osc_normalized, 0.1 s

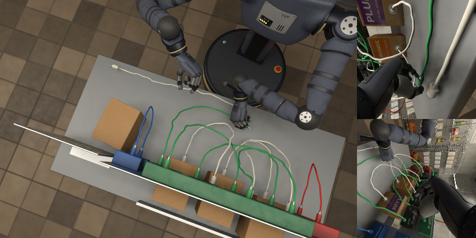R 513 -157 350, 71 13 -69, -19 98 0, 14, tips 16 26 124, 15 67 125, 7 43 74, -10 40 66, -22 39 59. L 449 119 20, 10 75 -66, -99 14 1, 14, tips 15 -26 125, 15 -67 125, 6 -43 74, -10 -40 66, -21 -39 59. Base. Camera 759 -31 1345, -13 -10 -99, -49 87 -2

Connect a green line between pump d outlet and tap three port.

[0.000, 0.000, 0.000, 0.000, 0.000, 0.000, 0.70, 0.000, 0.000, 0.000, 0.000, 0.000, 0.000, 0.000, 0.000, 0.000, 0.000, 0.000, 0.000, 0.000, 0.000, 0.000, 0.002, 0.000, -0.005, 0.000, 0.000, 0.000, 0.71, 0.000, 0.000, 0.000, 0.000, 0.000, 0.000, 0.000, 0.000, 0.000, 0.000, 0.000, 0.000, 0.000, 0.000, 0.000, 0.000, 0.000, 0.000]
